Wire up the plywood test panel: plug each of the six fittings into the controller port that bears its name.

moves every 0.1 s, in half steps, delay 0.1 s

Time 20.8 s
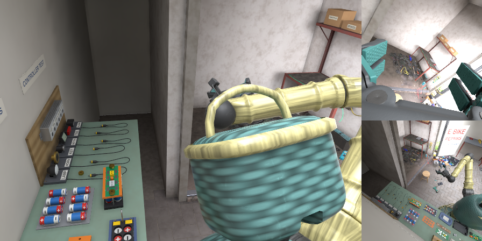C530 R551590461531507595587457475112e651565405

hold
B500500494
B500500481
R500500498 B500500470
R505498497 B500500470
B500500481
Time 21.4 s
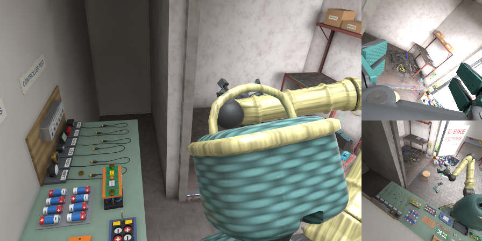C530 R562590459537507593585457469112e657565399

R496500501
B500500499
B500500498
B500500495
B500500493
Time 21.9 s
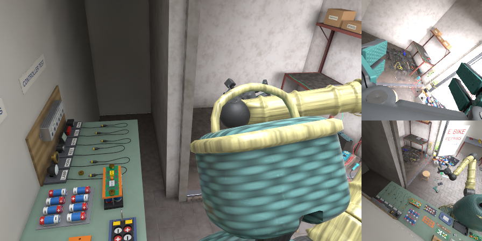C530 R566590459540507592584457467112e661565395

B500500492
B500500492
B500500490
B500500488
B500500487
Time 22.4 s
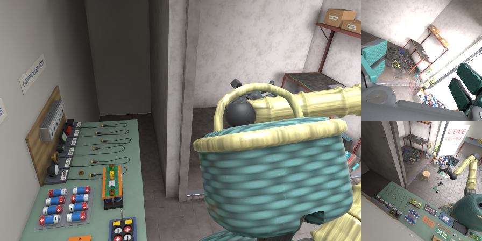C530 R572590458543507590583457464112e665565391

B500500487
B500500486
B500500485
B500500484
B500500483
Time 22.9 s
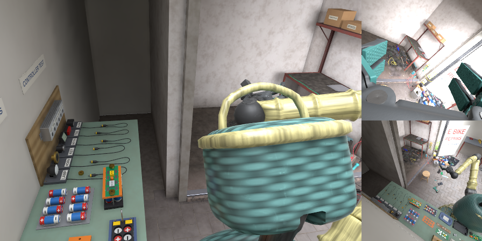C530 R582590456547507588581457460112e670565384

B500500483
B500500483
B500500483
B500500483
B500500483
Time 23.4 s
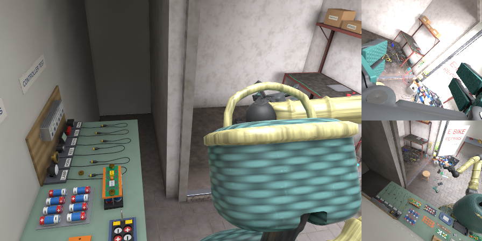C530 R593590453553507584578457454112e676565376

B500500483
B500500483
B500500483
B500500484
B500500485
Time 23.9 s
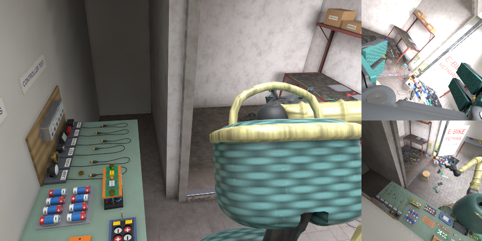C530 R602590449558507581575457450112e681565366

B500500486
B500500487
B500500489
B500500490
B500500491
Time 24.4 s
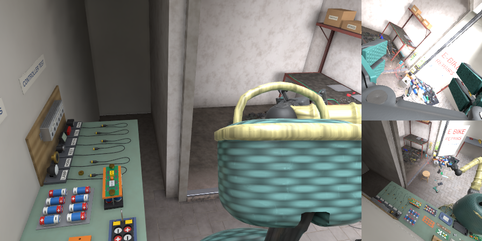C530 R611590446562507578572457446112e685565359

B500500492
B500500493
B500500494
B500500496
hold
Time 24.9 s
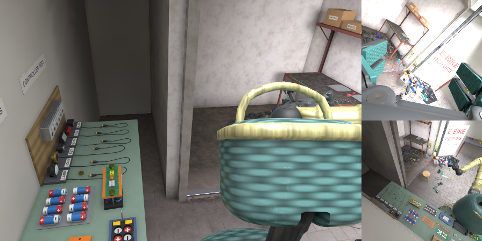C530 R616590444565507576571457444112e687565355

hold
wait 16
B500500501
B498500507
B494500518
B491500530
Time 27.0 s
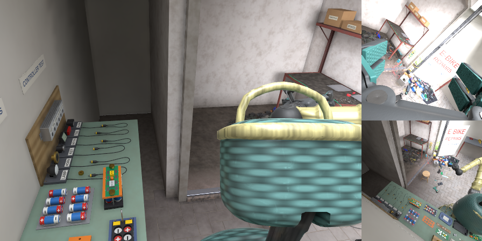C530 R615590444564507577571457444112e687565355

R494498499 B488500541
B484499551
B481499561
B480499566
R496498499 B478499571
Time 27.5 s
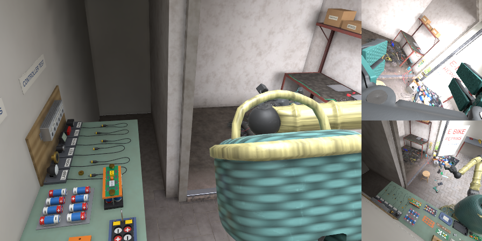C530 R588590447550507586579457457112e675565372

B477498575
B476498577
B477498575
B478498572
B479498568
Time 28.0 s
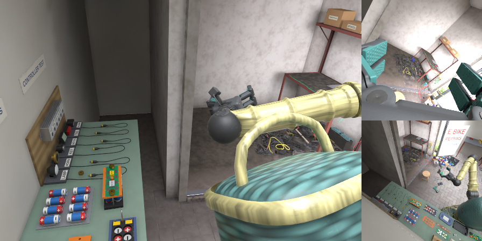C530 R544589442524507597588457481112e648564395

B480499561
R502500498 B483499553
B486499545
B490499534
B493500523
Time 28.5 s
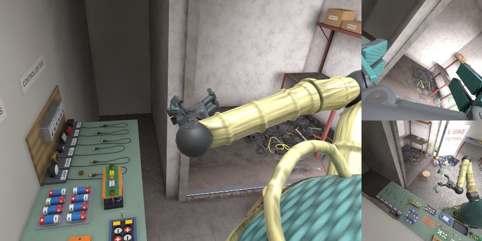C530 R513589429502507600590457501112e625564406

R502500500 B497500511
hold
R502500500
hold
hold
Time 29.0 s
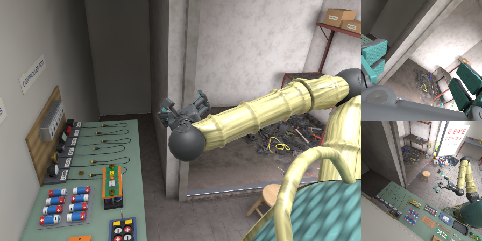C530 R507590427497507600590457505112e620565408

hold
B500500496
B500500488
B500500476
R504498499 B500500465
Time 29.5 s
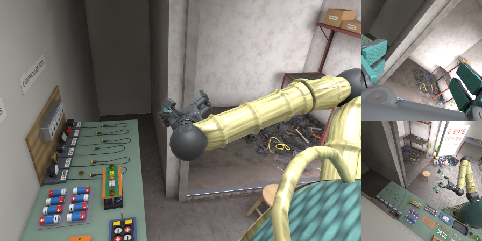C530 R510590427499507600590457504112e623565407

B500500455
B500500447
R500500498 B500500439
B500500433
R502498498 B500500428
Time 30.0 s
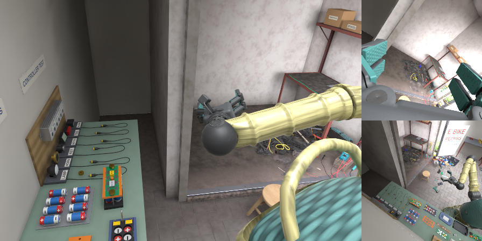C530 R541590433517507598589457488112e649565393

B500500424
B500500423
B500500423
B500500425
B500500428
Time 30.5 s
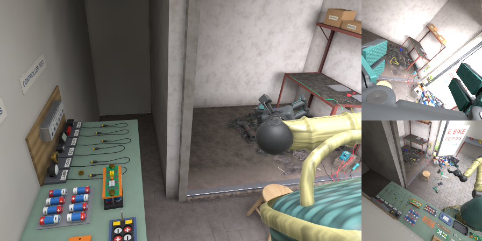C530 R591590430544507590582457463112e683565360

B500500434
B499500440
B499500449
R496500499 B500500458
B500500468
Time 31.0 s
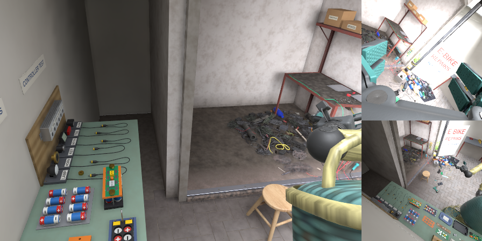C530 R632590416564507576571457444112e704565326

R495500503 B500500478
B500500490
R496500501 B503500497
B510500500
B518500500
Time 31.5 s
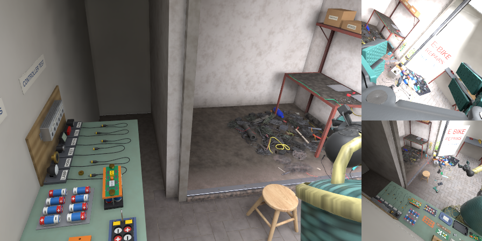C530 R642589410570507571567457439112e708565316

B527500499
B535500498
B542500498
B549500497
B555500497
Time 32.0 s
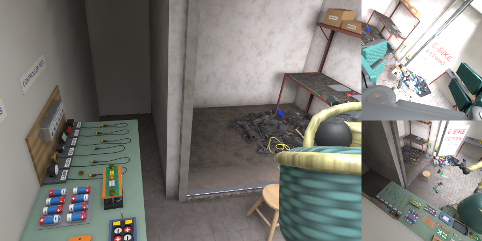C530 R642590426570507571566457439112e707565332

B560500496
B565500496
B567500495
B568500495
B569500495
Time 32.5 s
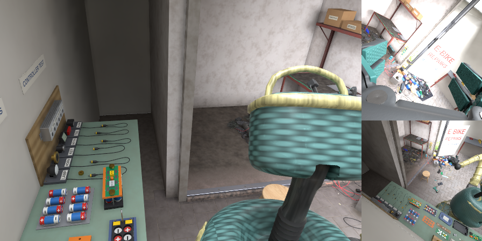C530 R641590459571507570565457438112e705565363

B569500495
B567500495
B564500496
B559500496
B555500496
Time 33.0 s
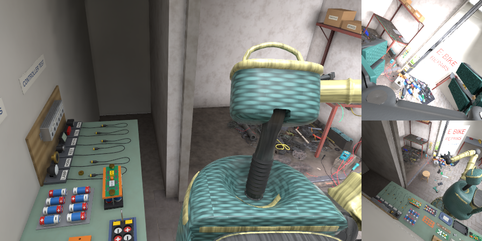C530 R642590495572507569564457437112e704565398

B549500497
B542500497
B534500497
B526500498
B518500499
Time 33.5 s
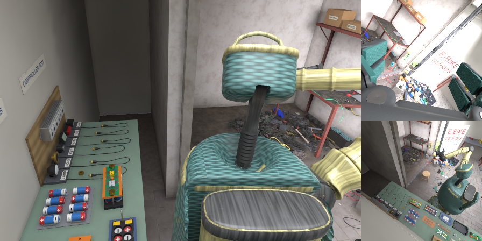C530 R643590519573507568563457436112e704565421

B509500500
B502500503
B500500511
B501500522
R495500505 B502500532
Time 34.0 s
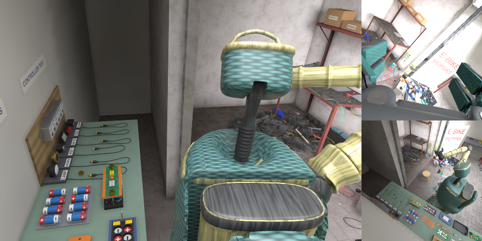C530 R641589524573507569564457436112e703565428

R495500505 B503500542
B504500550
R496500499 B504500558
B505500564
R498500502 B506500570
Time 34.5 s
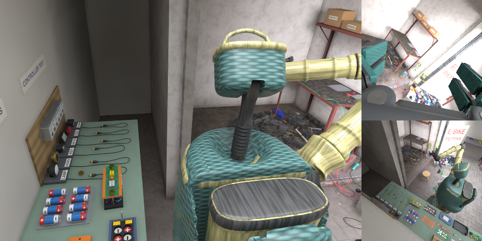C530 R614590540560507580574457448112e692565455

R496498501 B506500574
B506500577
B506500579
B506500578
B506500576
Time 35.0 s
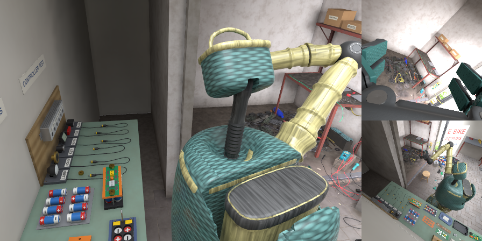C530 R565590555535507593585457471112e663564496

B506500573
B505500568
B505500562
B505500555
R502500498 B504500548
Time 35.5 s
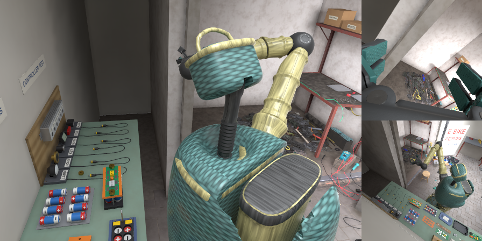C530 R516590556509507599590457495112e626564525

B503500539
R502498498 B502500528
R502498498 B501500518
R504500501
R504500501
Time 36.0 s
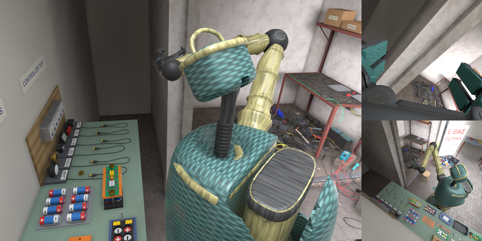C530 R492590551495507600590457507112e606564535

hold
hold
hold
R489508504498496500468
R478518510496490499500
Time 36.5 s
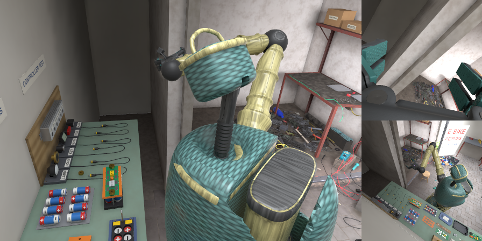C530 R493590551495507600590457507112e606565536

R464532520492482499500
R451542526488476498500e505554540
R442550530486470498500e505576550
R437558536487468496500e508572544
R435558535487466496500e512560533
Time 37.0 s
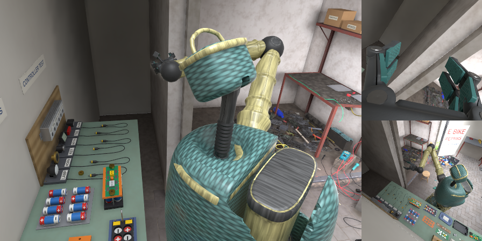C530 R482599557478516596586457527080e606575543

R433556533484464497500
R433556533484466497500
R435560533484466497500
R433560535484464497500
R435558533484464497500
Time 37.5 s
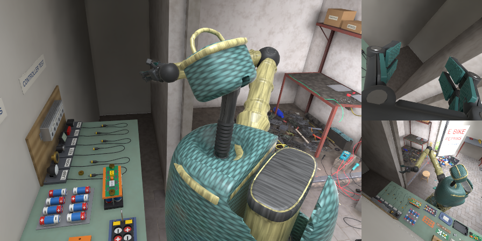C530 R464615567451530582572460557080e608589551

R435558533484466497500
R433558533484466497500
R433556533486466498500
R435556533486464498500
R435558533484464497500
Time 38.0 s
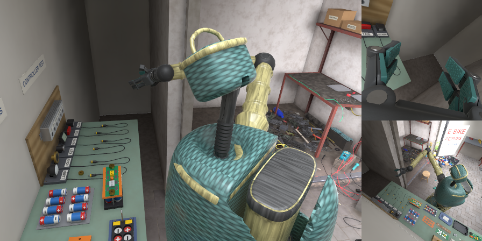C530 R445632577430542558548467581080e605596555

R438556532484466497500
R440552528486470498500
R446546527487472496500
R451542526489474496500e444478504
R455534523490478498500e454516516
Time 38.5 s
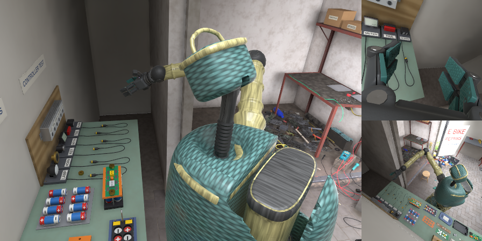C530 R429647585419551529520479596080e592592557

R460534521490480498500e465548526
R462534522490480498500e468562529
R462534520492482499500e468574531
R462532518492482499500e466576529
R466532518492482501500
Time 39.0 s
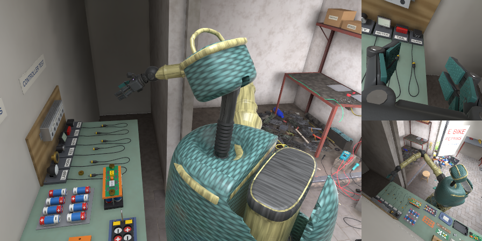C530 R418657591417555508501487599080e581604563

R464540518491482503500
R460550517491480503500
R458556517491480503500
R459568513491482506500
R459580511490486510500
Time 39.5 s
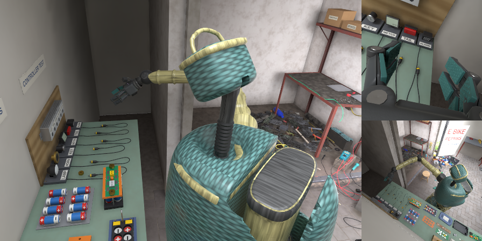C530 R408668596417555490484495599080e569624569

R468584509492490511500
R477578502496494513500
R486558498498498512500
R492538497499500508500e500552498
R493518495e500536498
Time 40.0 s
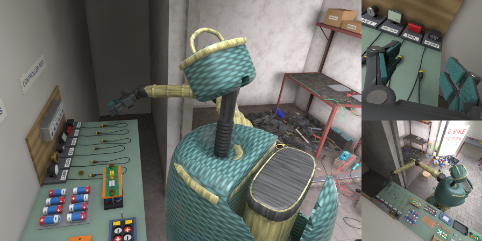C530 R399690599414545477474500597080e560646570

R497508495500500502500e502516498
hold
R502498500
R500500500500500500460
R496510501500500500460
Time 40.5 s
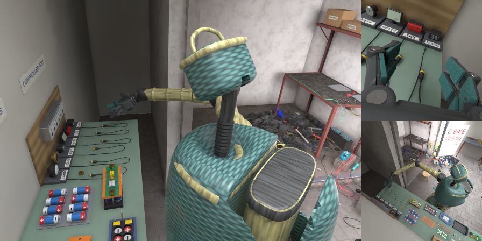C530 R399692598413543476474500597080e560650570

R487522502500500502460
R479540506500500502460e479548494
R472556511500502502477
R470562511499502504500e465562490
R470556509499500504500e464564487
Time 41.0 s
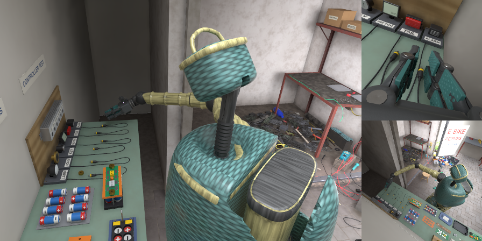C530 R395701600412542476474500597017e555659569

R477548506500500502500
R485532503
R490520500
R492518499
R494510499500500502500
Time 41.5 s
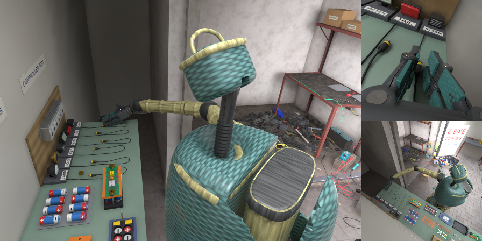C530 R389713602412540476474500597018e548670567

R494502497
hold
hold
R500500498500500500482
hold
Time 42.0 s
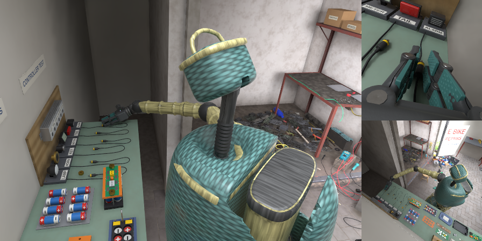C530 R388714602411539476474500597018e547671566

R502500500
hold
R500500500
hold
hold
R496486499
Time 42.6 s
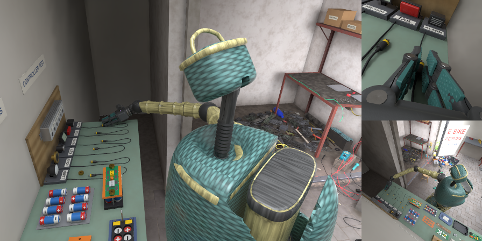C530 R388714602411539476474500596013e547671566

R494468499
R492444497
R491426492
R489414482
R487410469500502498500
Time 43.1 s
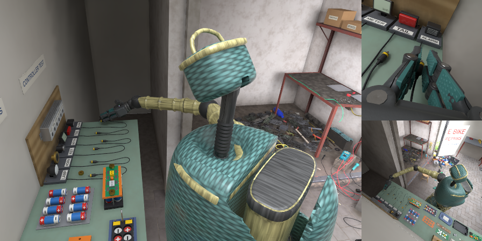C530 R387704601411539476474500597013e547666567

R488414451
R493424436500502500500
R494438422500504502500
R495450414
R496458408500502500500e515436505
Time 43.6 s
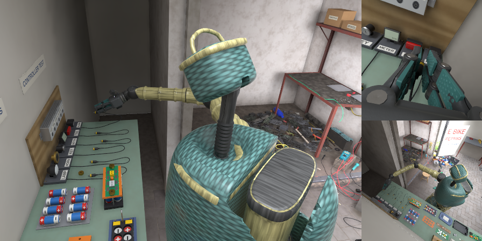C530 R384682587411540479477500597013e552651570

R494462406500504498500
R494464406500504498500
R490468405500502500500
R473474414500502500500
R454482425
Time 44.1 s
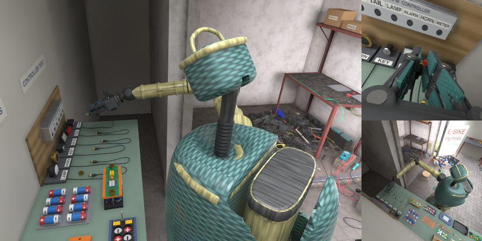C530 R383672561410539482480500598013e553631569

R443494445500502498500
R441502467
R452504483
R469506490
R485502495
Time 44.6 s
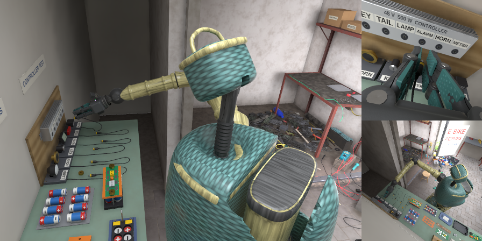C530 R369671548410540483481500598013e537618565

R495498495
hold
hold
R489500496
R475500493
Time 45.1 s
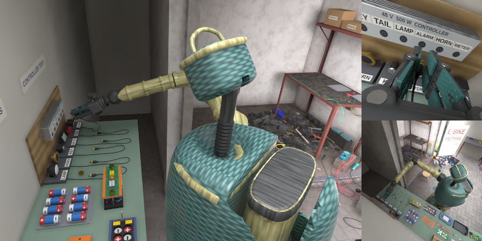C530 R367671548410540483482500598013e535618564

R465500492500498500500
R461498491e465512492
R463500491
R469500492
R477498494
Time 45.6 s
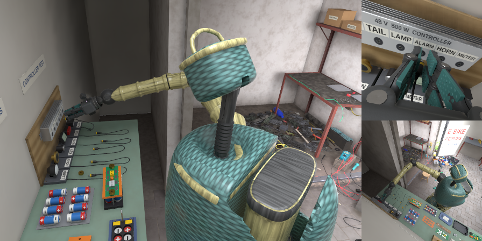C530 R358671546410540482480500598013e527620562

R485498495
R488498498
R488500498
R491500494
hold
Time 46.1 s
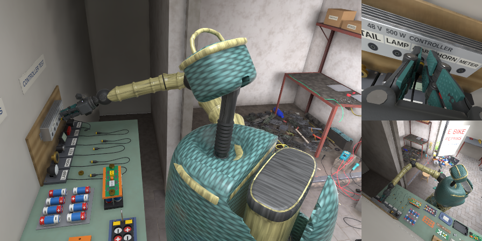C530 R354671545410540482481500598013e523621561

hold
hold
R487498494
R481498493
R475498490
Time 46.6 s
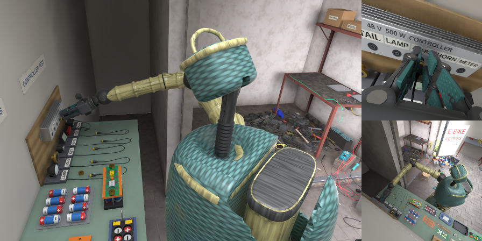C530 R354671545410541483481500598013e522620561

R472498489
R468498486
R464498484
R464500484
R470504485499498506500
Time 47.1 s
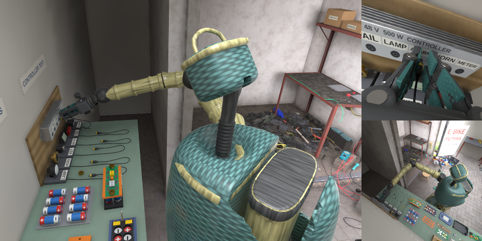C530 R352670545411542483481500598014e520619560

hold
R478502486
R478502486
hold
R480500488
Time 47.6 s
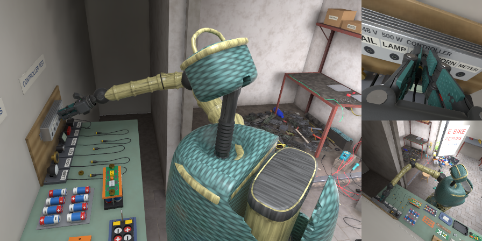C530 R351670545411542483481500598013e519620560

R490502490
R499502492499500504510
R501500492499500504507
hold
hold
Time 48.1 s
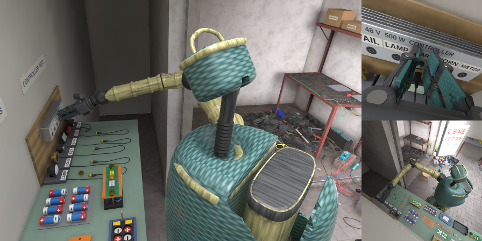C530 R352671544410540482481500598020e520620560

R500500502
R508500503
R514500500
R518500501
R516500501
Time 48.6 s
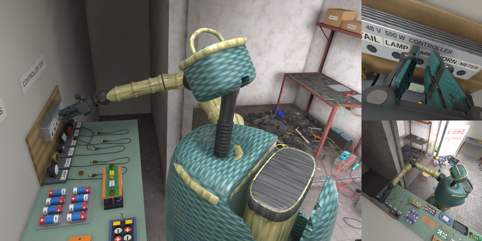C530 R353671545410540482481500598020e522621561

hold
R502498500
R500500500500500500480
hold
hold
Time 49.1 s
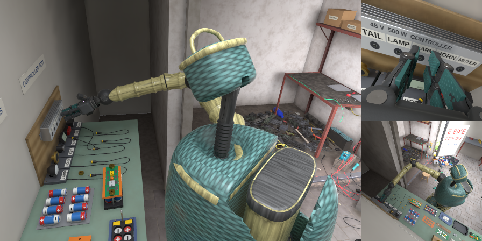C530 R355671545410540482481500598019e524621562

R500498498
hold
hold
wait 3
R498498498
hold
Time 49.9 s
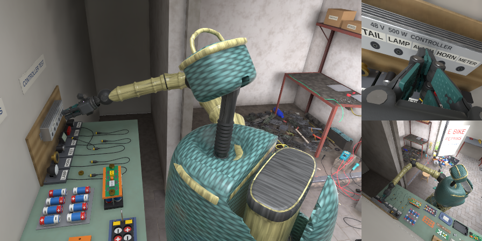C530 R356671545410540482481500598000e524621562

hold
R500500498
hold
R502500498500500500540
R512504502500500500540
R528510505500500500540
R541522509500504500526
